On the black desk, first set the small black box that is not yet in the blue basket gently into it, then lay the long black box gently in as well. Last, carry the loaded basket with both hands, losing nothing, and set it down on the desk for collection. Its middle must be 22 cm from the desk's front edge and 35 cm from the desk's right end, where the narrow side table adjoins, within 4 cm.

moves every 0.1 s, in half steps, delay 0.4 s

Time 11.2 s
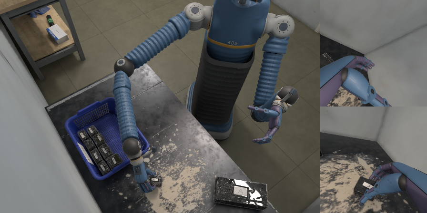C558 R491833350544590498496500400055t516504644i523573642m506575642r490577637e447784497 L596738381405484475482464592116t515527639i523389642m506389642r489388637e655852463

hold
R501490504t500518502i499490498m500492498r500496499
R500474508500504500500
R494452513500508500500t500520502i499488498
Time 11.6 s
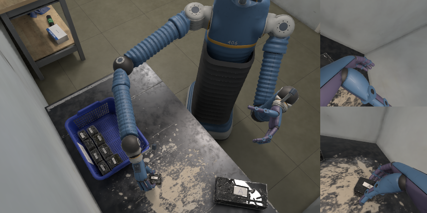C558 R491829350544590499496500400054t516505644i523573642m506575642r489576637e447782496 L596738381405484475482464592116t515527639i523389642m506389642r489388637e655852463

R489428524499514502500
R482416535499520502500
R475420547500528500500e463462546
R471436554500532500500e460466556
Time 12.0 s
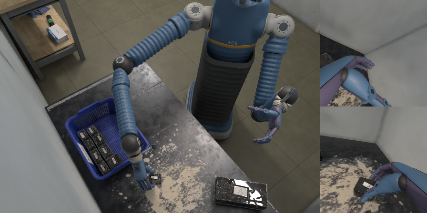C558 R490826351544590498494500400053t516505644i522572642m506575642r489576637e446780498 L595738381405484475482464592116t515527639i523389642m506389642r489388637e655852463

R468460558500534500500e464480559
R468482558500534500500e469490554
R469492556500536500500e470490556
R469498556501536498500
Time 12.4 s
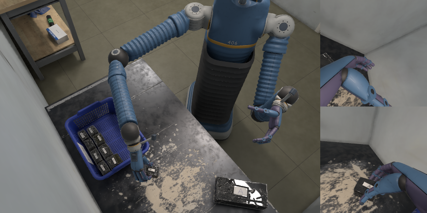C558 R485811359543590490477500403053t515506644i523572643m506575642r489576637e437772509 L596738381405484475482464592116t515527639i523389642m506389642r489388637e655852463

R470496558501534498500
R470496558500534500500
R470496556502534501500
R470498556502534501500
